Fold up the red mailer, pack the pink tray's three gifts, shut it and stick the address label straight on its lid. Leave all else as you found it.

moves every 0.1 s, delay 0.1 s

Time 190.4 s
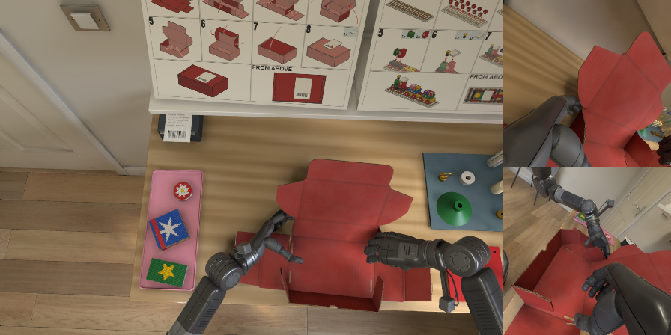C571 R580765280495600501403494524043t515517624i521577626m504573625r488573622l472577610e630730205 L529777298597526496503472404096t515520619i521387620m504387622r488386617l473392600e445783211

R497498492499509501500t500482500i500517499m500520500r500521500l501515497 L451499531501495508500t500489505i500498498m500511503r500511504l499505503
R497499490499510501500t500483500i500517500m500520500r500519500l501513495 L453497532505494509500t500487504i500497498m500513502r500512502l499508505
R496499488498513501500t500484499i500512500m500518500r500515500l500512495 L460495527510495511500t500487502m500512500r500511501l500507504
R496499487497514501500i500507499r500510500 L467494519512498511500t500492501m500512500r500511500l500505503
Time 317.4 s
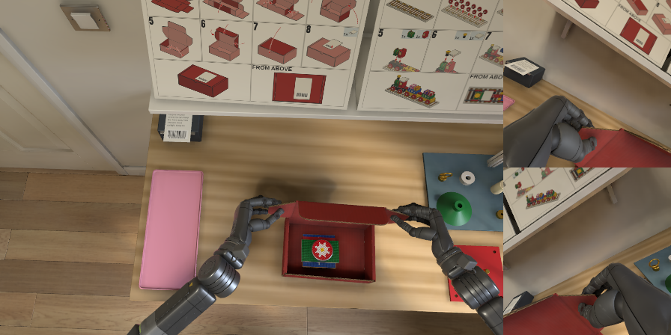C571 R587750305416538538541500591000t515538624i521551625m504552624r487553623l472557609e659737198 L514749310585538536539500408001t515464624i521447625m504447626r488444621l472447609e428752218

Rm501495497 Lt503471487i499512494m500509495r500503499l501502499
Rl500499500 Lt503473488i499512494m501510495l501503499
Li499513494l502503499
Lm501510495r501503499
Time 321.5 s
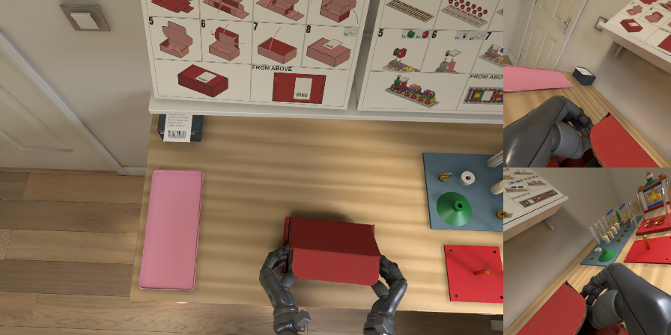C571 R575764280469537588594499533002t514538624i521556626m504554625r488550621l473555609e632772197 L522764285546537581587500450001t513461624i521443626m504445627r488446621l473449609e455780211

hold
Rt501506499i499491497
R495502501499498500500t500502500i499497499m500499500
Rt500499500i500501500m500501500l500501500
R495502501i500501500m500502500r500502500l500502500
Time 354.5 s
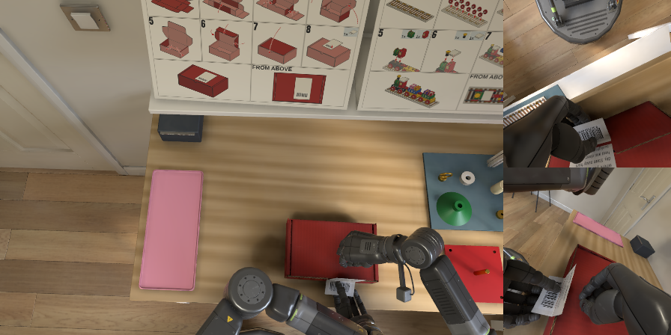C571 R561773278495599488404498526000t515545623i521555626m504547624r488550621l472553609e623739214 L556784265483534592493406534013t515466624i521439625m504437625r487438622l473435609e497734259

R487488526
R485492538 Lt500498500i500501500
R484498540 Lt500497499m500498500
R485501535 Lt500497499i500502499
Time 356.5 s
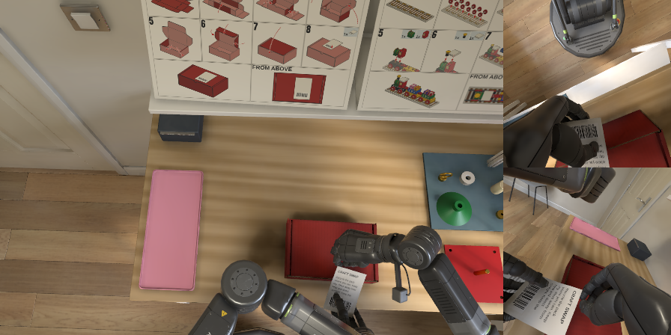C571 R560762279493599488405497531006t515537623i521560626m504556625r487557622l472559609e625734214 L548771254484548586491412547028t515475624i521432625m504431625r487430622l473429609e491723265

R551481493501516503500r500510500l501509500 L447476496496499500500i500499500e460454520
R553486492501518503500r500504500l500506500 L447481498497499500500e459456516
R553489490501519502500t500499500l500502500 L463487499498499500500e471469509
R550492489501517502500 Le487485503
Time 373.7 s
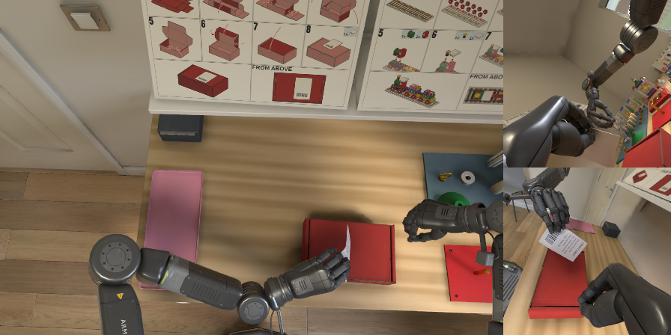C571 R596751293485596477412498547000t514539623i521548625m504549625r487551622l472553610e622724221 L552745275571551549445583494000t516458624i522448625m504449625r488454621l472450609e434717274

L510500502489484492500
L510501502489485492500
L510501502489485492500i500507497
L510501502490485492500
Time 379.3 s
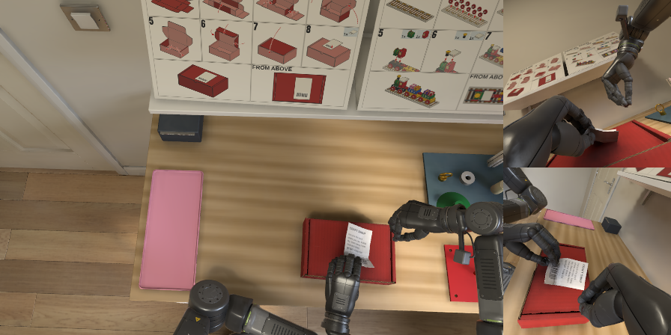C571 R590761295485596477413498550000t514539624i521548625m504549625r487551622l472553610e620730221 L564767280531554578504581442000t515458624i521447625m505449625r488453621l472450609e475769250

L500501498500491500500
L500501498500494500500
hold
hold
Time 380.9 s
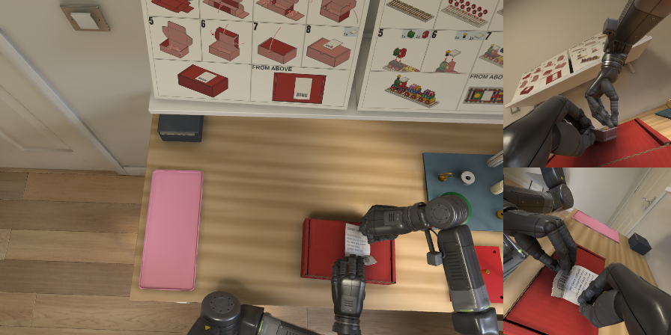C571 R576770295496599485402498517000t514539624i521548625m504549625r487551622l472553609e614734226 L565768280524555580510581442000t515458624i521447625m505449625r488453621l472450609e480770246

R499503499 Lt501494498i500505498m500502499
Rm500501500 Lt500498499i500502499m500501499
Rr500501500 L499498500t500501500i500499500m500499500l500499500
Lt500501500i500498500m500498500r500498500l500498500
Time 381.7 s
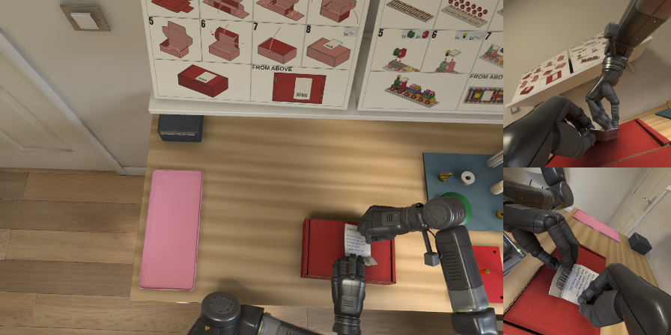C571 R576772295495599485402498517000t514539624i521548625m504548624r488550621l472553609e614734226 L565768280523555580510581442000t515461624i521444625m505446624r488450621l473447609e480770246

Lt500517500i500490500m500488500l500486500
Lt500515500m500492501r500490500
Lt500511500r500493501l500495500
hold
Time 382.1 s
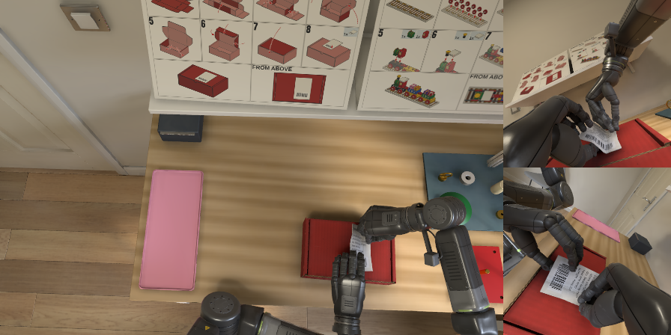C571 R576772295495599485402498517000t514539624i521548625m504548624r488550621l472553609e614734226 L565768280523555580510581442026t515475624i521434625m505434625r488437621l473433609e480770246

Ll500498500
Lt500501501
L499498499t500498501
Lt500497501
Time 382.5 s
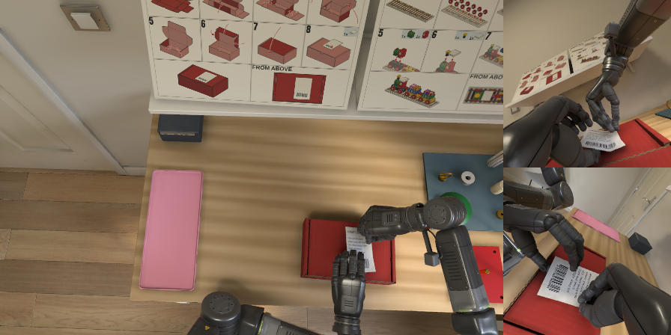C571 R576772295495599485402498517000t514539624i521548625m504548624r488550621l472553609e614734226 L565768280523555580510581442033t515481624i521433625m504433625r488433622l473430609e480770246

Lt501496501
L499498500t501496500
L499497500t500496500
hold
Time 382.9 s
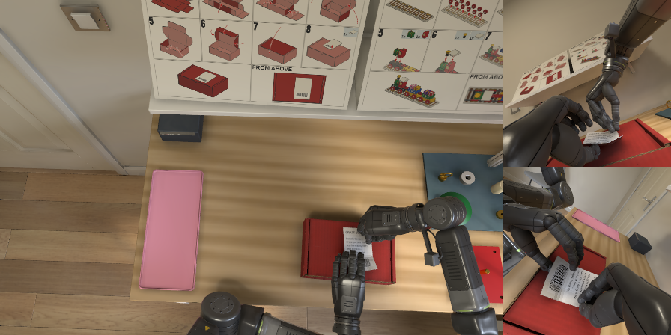C571 R576772295495599485402498517000t514539624i521548625m504548624r488550621l472553609e614734226 L565768280523555580510581442029t515477625i521433625m504433625r488433622l473430609e480770246

Lt500497500
L499498499
hold
hold
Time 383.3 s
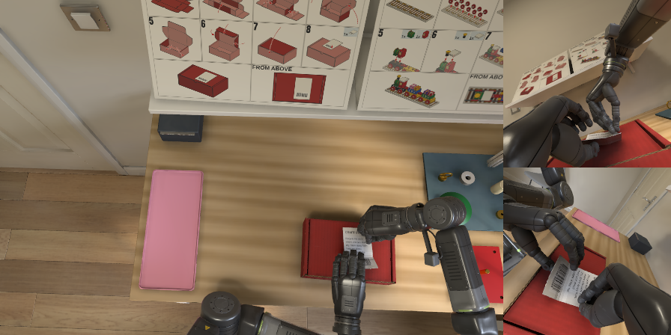C571 R576772295495599485402498517000t514539624i521548625m504548624r488550621l472553609e614734226 L565767280523555580510581442025t515473625i521433625m504433625r488433622l473430609e480770246

L499498500t500500499
hold
hold
Lt499500500
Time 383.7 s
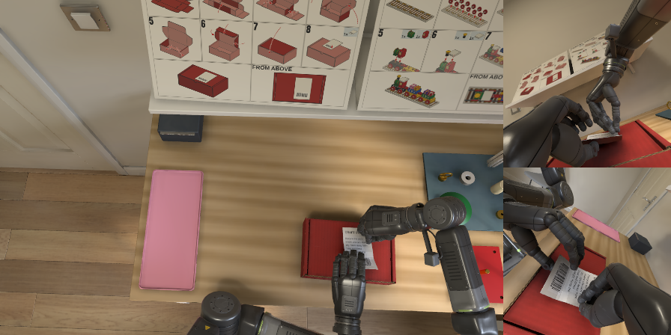C571 R576772295495599485402498517000t514539624i521548625m504548624r488550621l472553609e614734226 L565767280523555580510581442025t516473624i521433625m504433625r488433622l473430609e480770247

hold
L499499498t499500500
R499503499 L497499492501501500500t500501500
Rt501504499 L496499486501502499500
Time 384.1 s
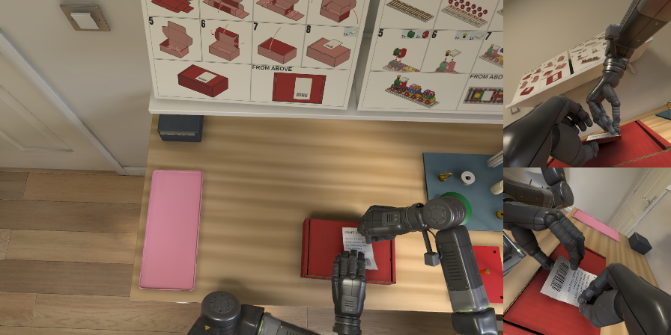C571 R576772295495599485402498517000t514539624i521548625m504548624r488550621l472553609e614734226 L565767280523555580510581442025t515473624i521433625m504433625r488433622l473430609e480770247

L494499482500504500500
R500503498i500502500 L493499482499506501500
L492498484497511505500
L492498485496515508500e476506504
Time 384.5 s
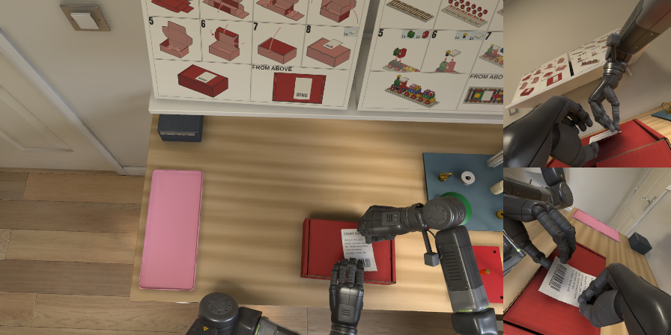C571 R576772295495599486402498517000t514539624i521548625m504548623r488549620l472553609e614734226 L564767274527555579507581442026t515474624i521433625m504433625r488433622l473430609e478771246

L492496488495517510500e472506504
L493497490495516509500
L495497495497510506500
L498498498499504502500
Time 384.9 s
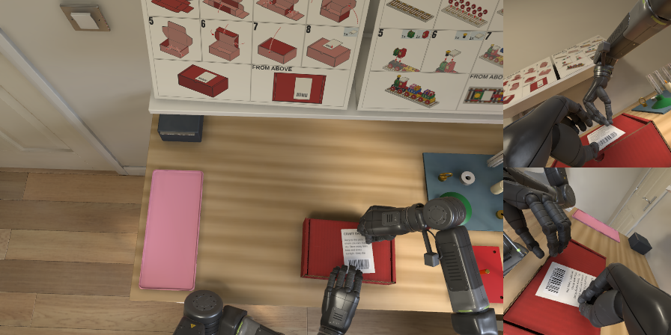C571 R576772295495599486402498517000t514539624i521548625m504548623r488549620l472553609e614734226 L561766269536564568483576437026t515474624i521433625m504433625r488433622l473430609e467773249

hold
hold
L499499499500500500500t500501501i500498501m500498500r499498500l500499500
R500502499 L499500500499502503500t500507501i500492501m500493500r499492500l500493500
R500501499 L499501500498504507500t500512500i500487500m500487500r500488500l500488500
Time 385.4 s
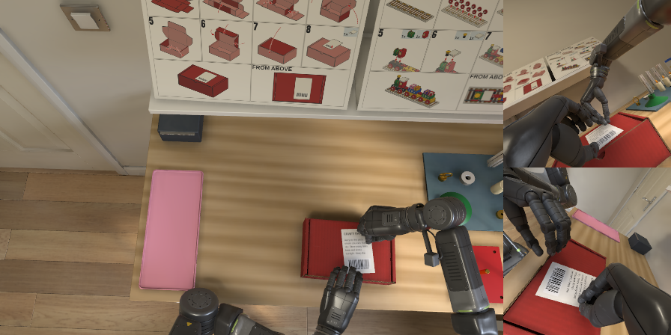C571 R576772295495599486402498517000t514539624i521548625m504548623r488549620l472553609e614734226 L561766268537564567481576438027t515475624i521433625m504433625r488432622l473430609e467773249

L500502501498504509500t500516500i500484500m500484500r500487500l500484500
L500503500498504509500t500514500i500487500m500486500r500486500
L501504500498504508500i500492500
L501504500499504507500l500497499
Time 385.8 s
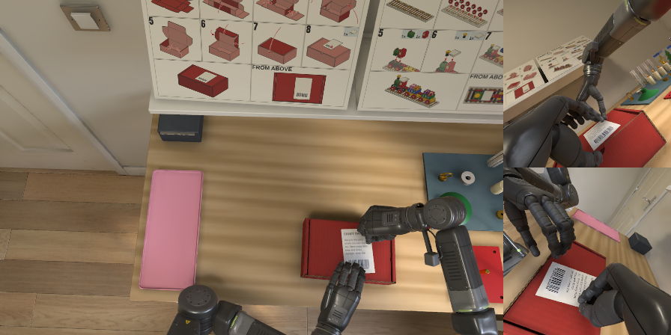C571 R576772295495599485402498517000t514539624i521548625m504548624r488550621l472553609e614734226 L561768269533570564471572437059t515490625i521416626m504416625r487417622l472413610e466771251

L501505500499503506500
L501506500499503506500
L502506500499502505500
L502506500499502504500
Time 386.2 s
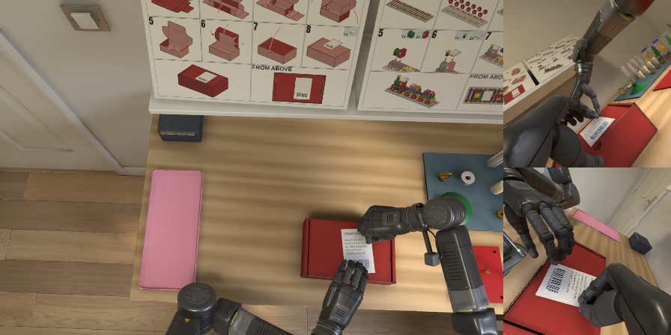C571 R576772295495599485402498517000t514539624i521548625m504548624r488550621l472553609e614734226 L562770268530574561461568437066t515494625i521413626m504412625r487412622l473410609e466770252

L503507500
L503507500499501501500
L505508502
L507509504
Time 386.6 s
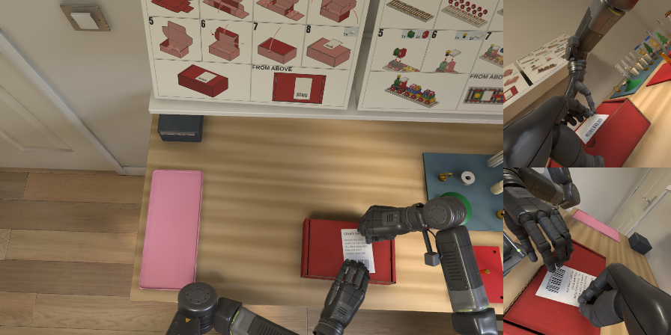C571 R576772295495599485402498517000t514539624i521548625m504548624r488550621l472553609e614734226 L563773269528576559457565437066t515494625i521413626m504412625r487412622l472410609e466770252

L508510505
L507510505
L504508503
L501506501
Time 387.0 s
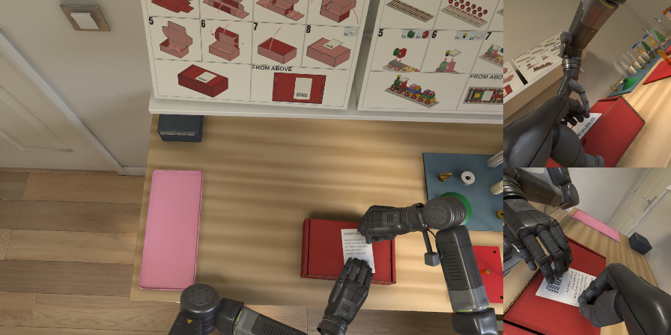C571 R576772295495599485402498517000t514539624i521548625m504548624r488550621l472553609e614734226 L567778271528576559457565437066t515494625i521413626m504412625r487412622l472410609e468771251

Rt500503499 L499504499
L499504499
L498502500
L496500500
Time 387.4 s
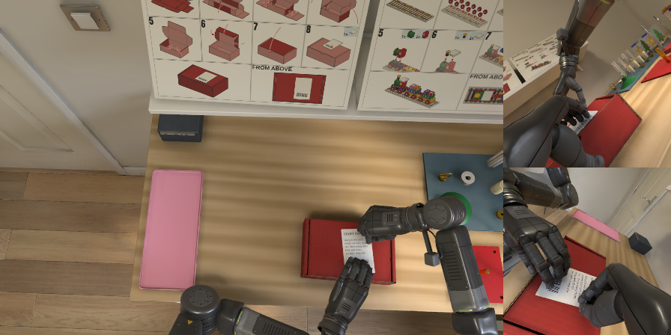C571 R576772295495599485402498517000t514539624i521548625m504548624r488550621l472553609e614734226 L567780271528576559457565437066t515494625i521413626m504412625r487412622l472410609e467771250

L494499500
L494499500
L494499501
L495499501i500501500
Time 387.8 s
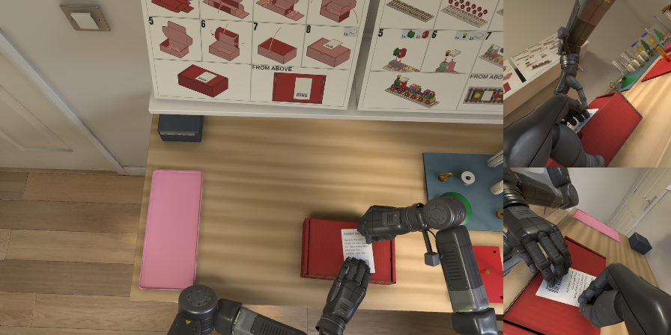C571 R576772295495599485402498517000t514539624i521548625m504548624r488550621l472553610e614734226 L565780271528576559457565437067t515494625i521412625m504412625r487412622l472410609e465771250

hold
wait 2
Rt501504499 L499500499
R499501499 L498501499
hold
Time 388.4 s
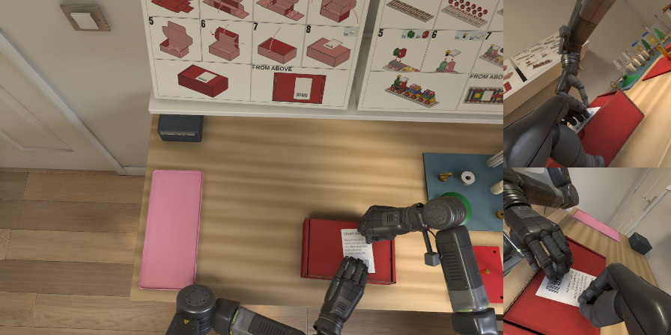C571 R576772295495599485402498517000t514539624i521548625m504548624r488550621l472553610e614734226 L564780271528576559457565437067t515494625i521412625m504412625r487412622l472410609e465771250

R499501499499501500500 L497501500i499502500
R499501499499502500500 L497500500m499501500
R499501499500504500500 L496500501
R499501498500505500500 L496500501m499502500
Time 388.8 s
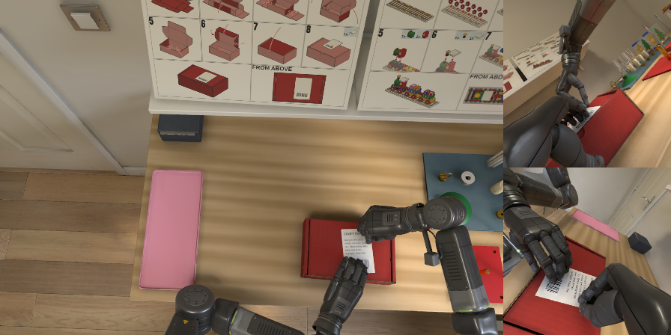C571 R576772295495599485402498519000t514539624i521548625m504548624r488550621l472553609e614734226 L564780271528575559457565437067t515494625i521412625m504411625r487412622l472410609e464771251

R499501498499506500500 L495500501i500503500
R499501499499506500500 L495500501e497497504
R499501499499506500500 L494500501
R499501499500505500500 Li500503500m500502500
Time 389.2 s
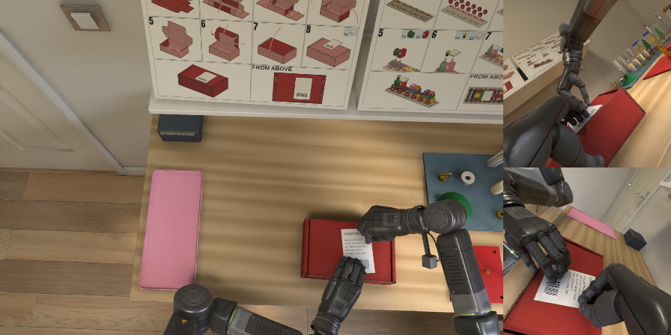C571 R575772295494599486403498526000t514539624i521548625m504548624r488550621l472553609e616735224 L562780272528575559457565437067t515494625i521412625m503412625r487412622l472410609e463771252

L497500501
R500501499 Lm501503499
hold
R500501499499500499500
hold
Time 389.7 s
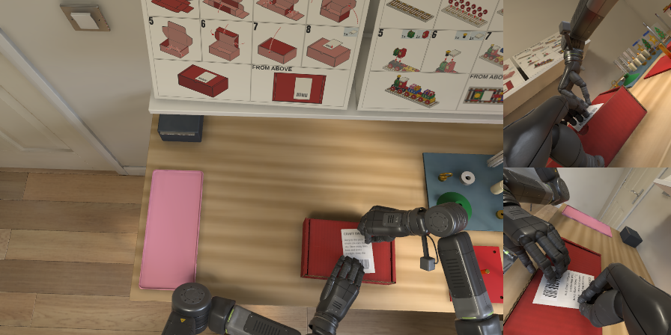C571 R575772295493599486404497529000t514539624i521548625m504549624r488551621l472553609e617735223 L562780272528575559457565437066t515494625i521413625m504413625r487412622l472410609e462771252

Lm500502500
R500496499 L497494499
R500486499 L495483497
R499478490502498501500t501501500i501504501m500502501r500502501l500502500 L484472495m500501501
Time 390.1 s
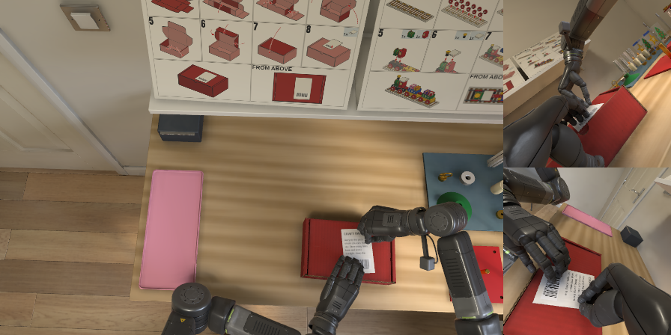C571 R575772295494599486404498529000t514539624i521549625m504549624r488551621l472553609e617735223 L561780272528575559457565437066t515494625i521413625m504413625r487412622l472410609e462771252

R498476474507494502500t500494500i501512502m500509501r500508501l499506500 L468467493i500499500m500499500
R498483458511490503500t500486500i502519501m500513500r500516501l499513500 L453470492i500498500
R499490452512487504500t500484500i500521500m500517500r500513500l500516500e529506458 L446475494m500499500
R499496460510489504500t501488500i499511498r500509499 L443481496
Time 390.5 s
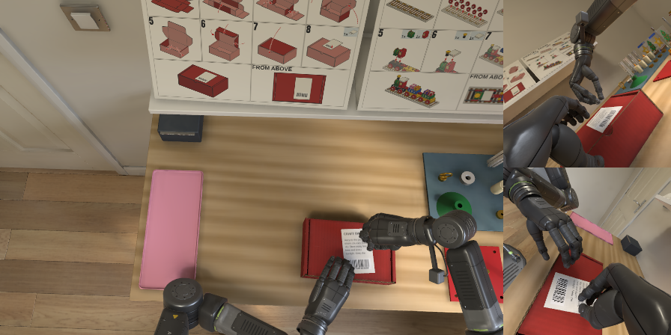C571 R575765287493600493403494522008t514534624i522557627m504557625r487559622l472559610e623735216 L551769270528576559457565437065t515494625i521414625m504414625r487412622l472410609e456769254

R499498478t501495501i499507499r500506499l501507500 L441485497e448490503
L452490497
Rm500501500r500502500 L472494499
Rt500501500
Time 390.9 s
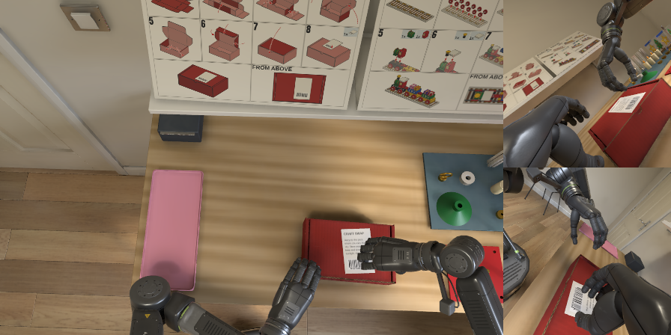C571 R575764277490599501401490512032t515523625i522570626m504569625r487570621l473572610e629736207 L529763268528575559457565437066t515494625i521413625m504413625r487412622l472410609e435765255

Ri499499500 L500499499
hold
Ri500499500
hold
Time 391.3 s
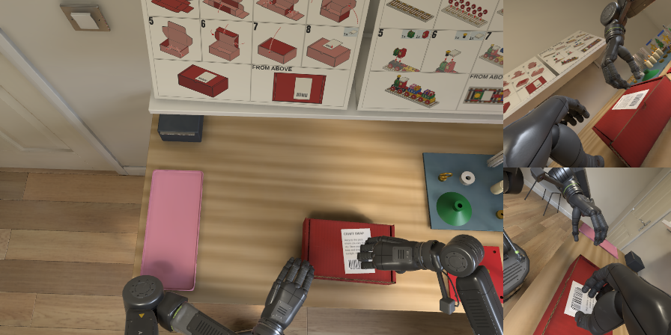C571 R575764277489599501401489512031t515524625i521570626m504569625r487570622l473572610e629736207 L528762268528576559457565437066t515494625i521413625m504413625r487412622l472410609e435765256

Ri500502500m500499500
Rt500492502i499511502m500492496r500495498l500499499
Rt500479501i497523501m501479478r501479485l503486495
Rt500470499i495530498m502478463r502472467l506471480
Rt501472497i495525496m502486460r503477454l506470463
